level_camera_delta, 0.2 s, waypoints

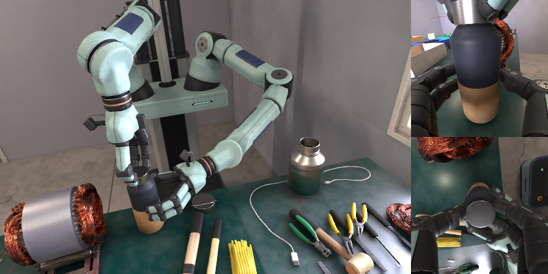R -207 389 538, 0 100 0, 3 0 100, 42, tips 0 -33 176, 15 31 178, -15 32 178. L -200 493 546, -83 12 -55, -55 0 83, 65, tips 0 43 176, 15 -45 178, -15 -45 179. Camera 576, -4 49 87, 100 9 0

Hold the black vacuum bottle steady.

R500498500500500500501t500500500i500500500m500500500 L501500500500500500501t500500500i500500500m500500500
